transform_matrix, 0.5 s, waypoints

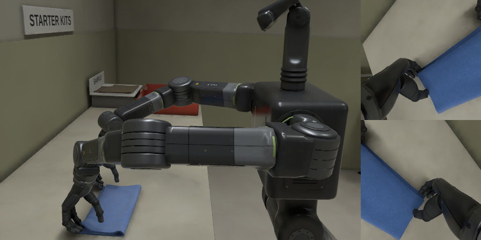R 560 -197 34, -42 -5 -91, 90 11 -42, 48, tips 15 15 124, 21 79 125, 4 78 125, -13 79 121, -28 81 109. L 549 42 33, -42 1 -91, -91 3 42, 49, tips 15 -15 124, 21 -80 126, 4 -78 125, -13 -79 122, -28 -81 109. Base. Camera 265 851 602, 4 -96 -29, -100 -5 4
right matrix: -0.119 0.902 -0.416 0.560 0.993 0.107 -0.051 -0.197 -0.001 -0.419 -0.908 0.034; gripper: 0.048; thumb: 0.015 0.015 0.124; index: 0.021 0.079 0.125; middle: 0.004 0.078 0.125; ring: -0.013 0.079 0.121; little: -0.028 0.081 0.109
left matrix: -0.029 -0.906 -0.422 0.549 -1.000 0.026 0.013 0.042 -0.001 0.422 -0.907 0.033; gripper: 0.049; thumb: 0.015 -0.015 0.124; index: 0.021 -0.080 0.126; middle: 0.004 -0.078 0.125; ring: -0.013 -0.079 0.122; little: -0.028 -0.081 0.109
base: 0.000 0.000 0.000

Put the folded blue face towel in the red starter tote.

right matrix: -0.119 0.902 -0.416 0.583 0.993 0.108 -0.051 -0.194 -0.001 -0.419 -0.908 0.055
left matrix: -0.029 -0.906 -0.422 0.572 -1.000 0.027 0.012 0.042 0.000 0.422 -0.906 0.054; index: 0.021 -0.079 0.125; ring: -0.013 -0.079 0.121; little: -0.027 -0.081 0.109
